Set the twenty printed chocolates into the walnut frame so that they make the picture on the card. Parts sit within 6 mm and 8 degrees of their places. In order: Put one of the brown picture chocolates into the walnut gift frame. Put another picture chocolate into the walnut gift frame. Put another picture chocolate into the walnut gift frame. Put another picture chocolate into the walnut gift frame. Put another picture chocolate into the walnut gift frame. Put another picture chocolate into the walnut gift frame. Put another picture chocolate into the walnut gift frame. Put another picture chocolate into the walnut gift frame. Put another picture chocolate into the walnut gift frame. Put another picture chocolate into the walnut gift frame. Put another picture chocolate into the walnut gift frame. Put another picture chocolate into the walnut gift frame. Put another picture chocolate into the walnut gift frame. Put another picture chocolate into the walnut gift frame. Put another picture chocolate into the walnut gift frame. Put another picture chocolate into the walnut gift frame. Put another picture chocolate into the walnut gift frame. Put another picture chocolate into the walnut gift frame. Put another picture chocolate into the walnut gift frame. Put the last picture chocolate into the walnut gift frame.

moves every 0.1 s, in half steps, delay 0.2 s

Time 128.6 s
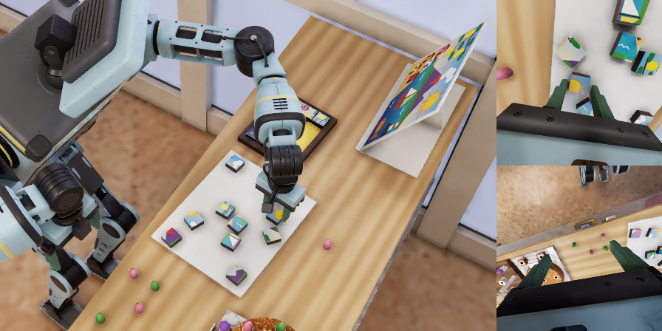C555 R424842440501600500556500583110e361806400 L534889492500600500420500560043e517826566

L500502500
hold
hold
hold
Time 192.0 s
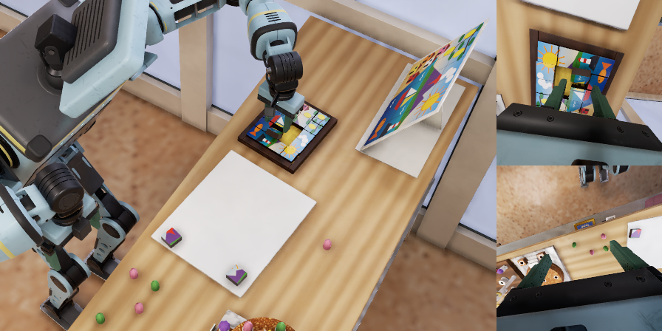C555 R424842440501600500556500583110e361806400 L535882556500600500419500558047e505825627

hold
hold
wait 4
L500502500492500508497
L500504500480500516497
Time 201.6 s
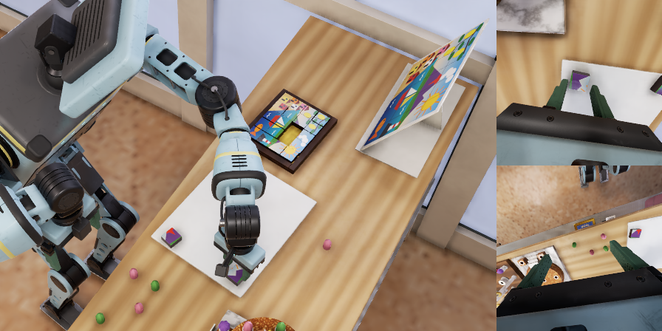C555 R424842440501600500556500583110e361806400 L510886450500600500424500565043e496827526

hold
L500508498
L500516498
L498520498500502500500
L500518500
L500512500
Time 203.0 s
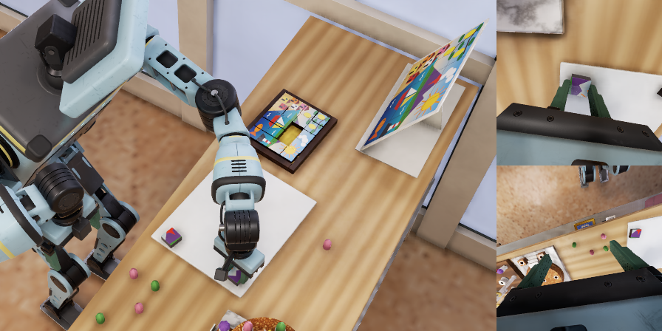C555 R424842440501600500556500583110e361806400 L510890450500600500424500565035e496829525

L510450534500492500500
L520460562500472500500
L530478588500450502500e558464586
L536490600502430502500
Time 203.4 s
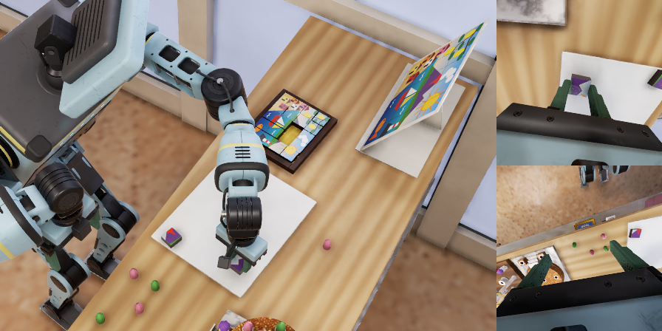C555 R424842440501600500556499583110e361806400 L512882455501600500421501561035e499824530

L534496602502414502500
L532502604502406500500
L534500604502404500500
L534500602502402500500
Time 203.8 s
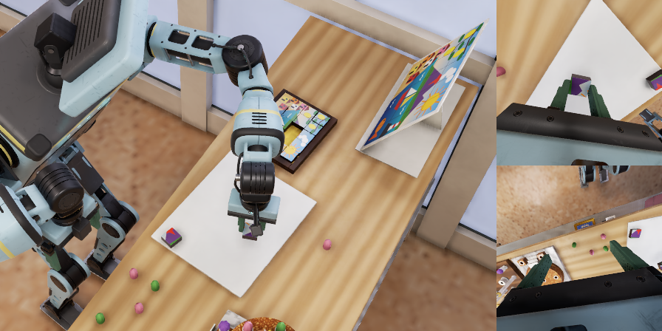C555 R424842440501600500556500583110e361805400 L519880477500600500400500510035e511818550

L534500602502402500500e516486594
L534500602502404500500e508482598
L534500602502404500500
L534498602500404500500
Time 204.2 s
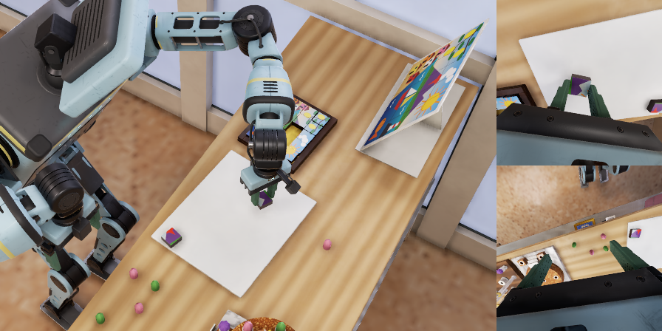C555 R424842440501600500556499583110e361806400 L526880499500600500419500441035e516815572

L534500602502404500500
L534500602502404500500
L532500600502404500500e484500586
L530500594500404500500e480502582
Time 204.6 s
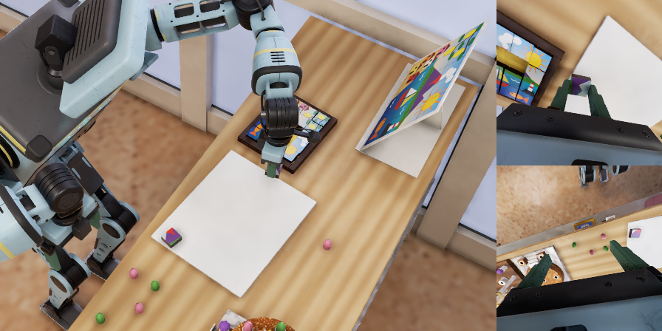C555 R424842440501600500556499583110e361806400 L533880522500600500479500402035e515814593

L530504588502406500500e480510572
L526510576502414500500e482512558
L520512560502424500500e484510546
L514514542502440500500e490510528
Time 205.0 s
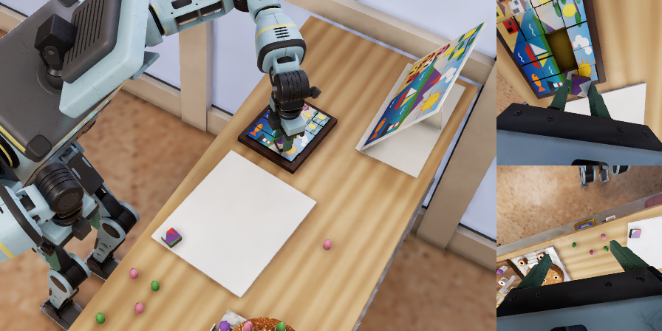C555 R424842440501600500556500583110e361806400 L539881542500600500548500412035e511815611

L510512528500456500500e494508516
L506506514500474500500
L502502506500490500500
L500502502
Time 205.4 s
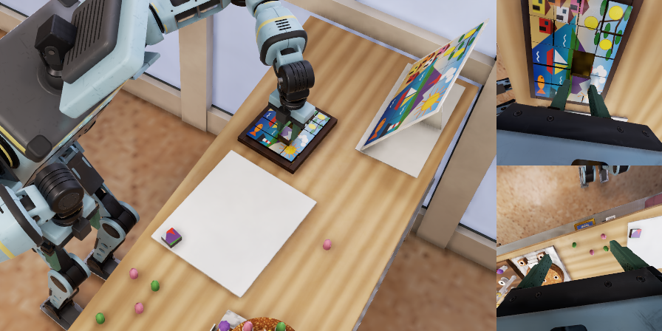C555 R424842440501600500556500583110e361806400 L542884550500600500579500439035e509817619

hold
L500500498500500500500
hold
L500500500
hold
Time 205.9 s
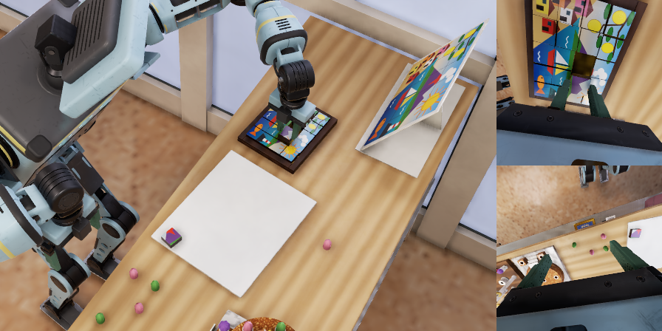C555 R424842440501600500556500583110e361806400 L542884551500600500581500441035e508817619

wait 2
L498504498
L498508496
L498510498
L500508500
L500512500
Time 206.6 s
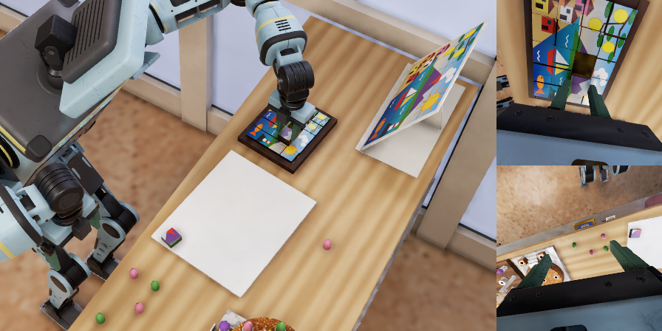C555 R424842440501600500556500583110e361806400 L541885550500600500581500441035e508818619

L500516500
L498514498
L496510494
hold
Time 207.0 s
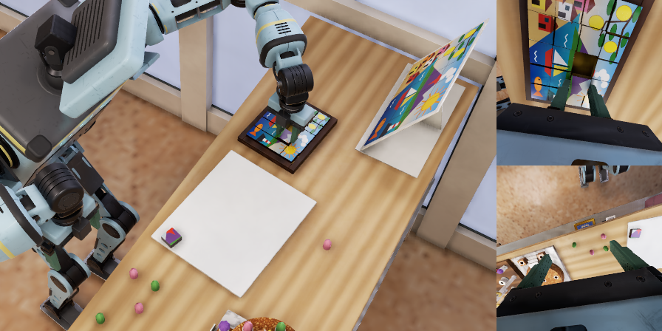C555 R424842440501600500556500583110e361806400 L541887550500600500581500441035e509819619

L498502496500500500510
L498502498500500500508
hold
hold
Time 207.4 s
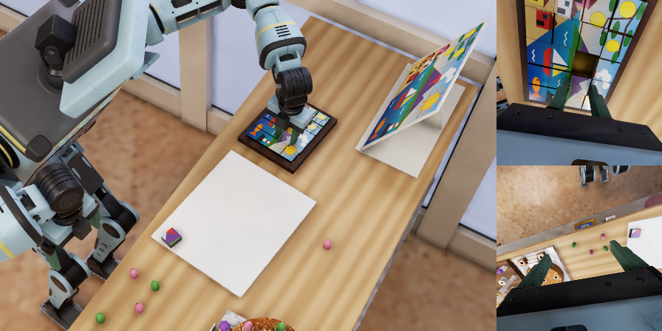C555 R424842440501600500556500583110e361806400 L541889550500600500581500441045e509819618

L500498500
L500488500
L496478496
L478468476
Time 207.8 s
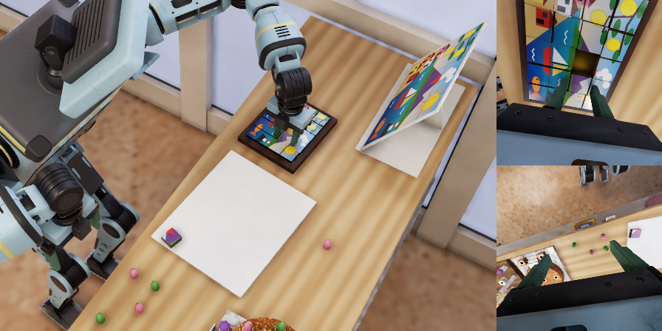C555 R424842440501600500556500583110e361806400 L541889549500600500581500441043e509819618

L454464452
L432474428500502500500e512470454
L418488414500504500500e516470436
L410496406500504500500e518474422
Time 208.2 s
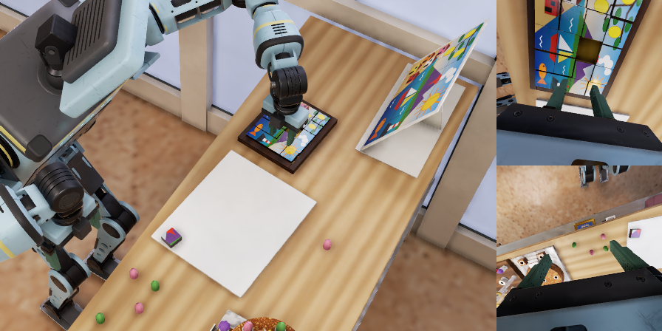C555 R424842440501600500556500583110e361806400 L536883544500600500581500441043e510816616

L410502406500506502500e516478412
L410500406500506502500e510474402
L408500406500506500500
L410498404498506500500
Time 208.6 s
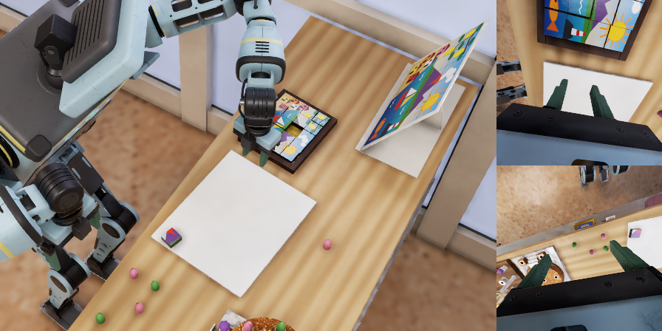C555 R424842440501600500556500583110e361806400 L518881524500600500579500438043e513810599

L410502406498506502500
L410500406500506502500
L410500408500508500500e474488386
L414502410498508500500e468492394
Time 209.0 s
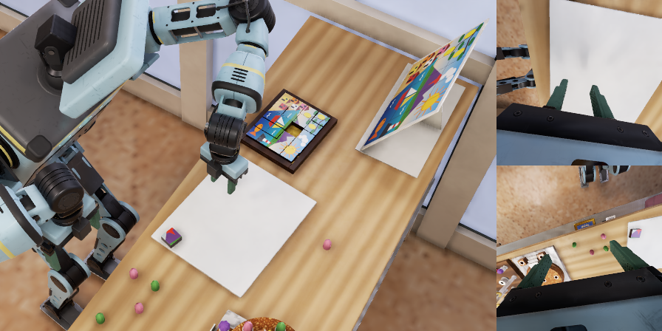C555 R424842440501600500556500583110e361806400 L498881503500600500576500435043e514806576

L422504418498506500500e464500402
L434510432500506500500
L446516444
L464520460498504502500
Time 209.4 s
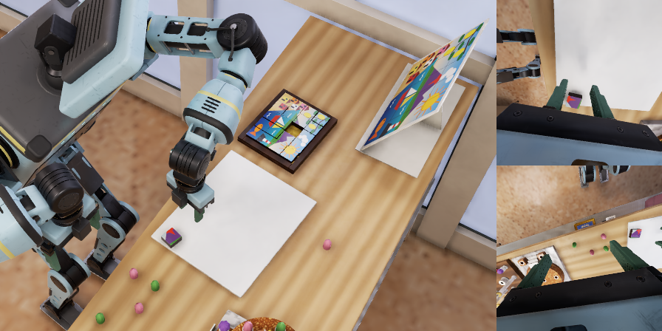C555 R424842440500600500556500583110e361806400 L480882484500600500573500431043e507805552

L478518476
L488512490
L496506494
hold
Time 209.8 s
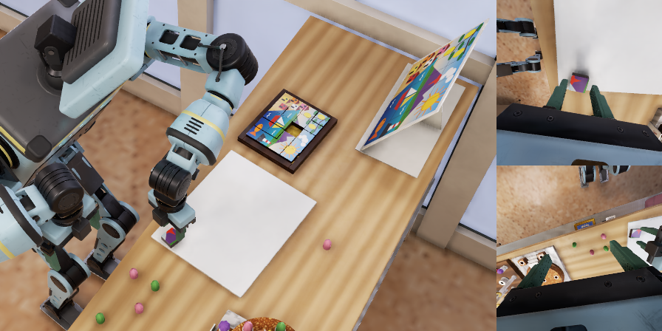C555 R424842440501600500556500583110e361806400 L471885474500600500570500429043e503808541

L500500500
hold
hold
hold
L500508500
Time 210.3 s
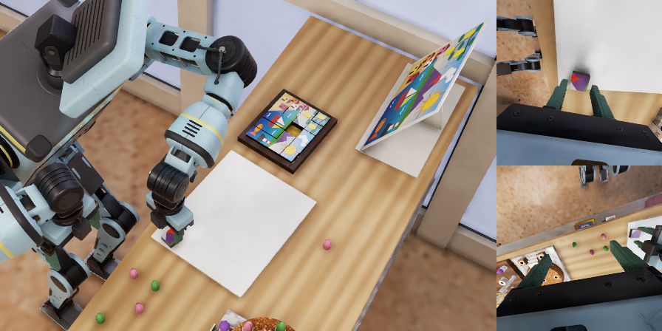C555 R424842440501600500556500583110e361806400 L470886474500600500570500429043e502809540

L500516500500502500500
L500520500
L500518500
L500512500
L500506500500500498488
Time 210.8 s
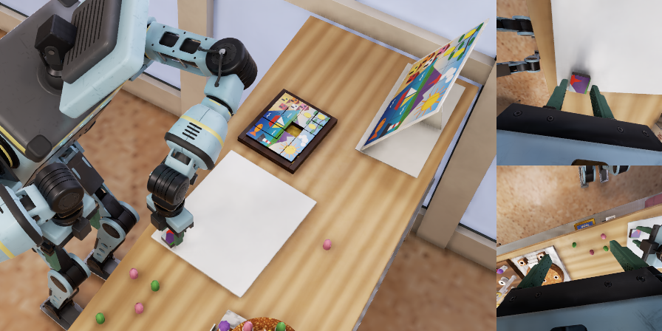C555 R424842440501600500556500583110e361806400 L470889473500600500570500428043e503810539

hold
L500500500500500500500
hold
L500498500
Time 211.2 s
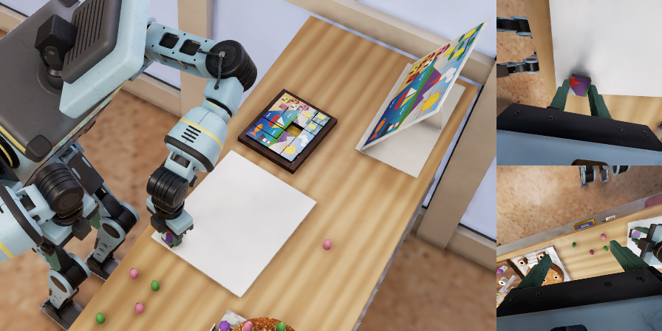C555 R424842440501600500556500583110e361806400 L470891474501600500570500428036e502811539

L500490500
L502478504
L516460518500502500500
L534450536500508500500
L558460562500528500500
